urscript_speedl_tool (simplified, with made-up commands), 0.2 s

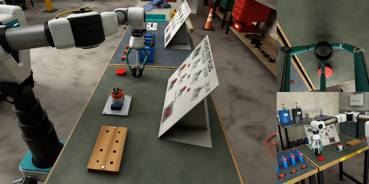R -4 509 896, 0 100 0, -82 0 -57, 52, tips 0 -30 199, 29 17 199, -29 17 199. Base. Camera 545, 0 59 81, 100 0 0

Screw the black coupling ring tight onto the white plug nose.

speedl(in_tool([0.067, 0.096, -0.119, 0.02, -0.03, -0.24]), a=5)
rq_move(201)
set_thumb([0.000, 0.000, 0.000])
set_index([0.000, 0.000, 0.000])
set_middle([0.000, 0.000, 0.000])
set_base([0.000, 0.000, 0.00])
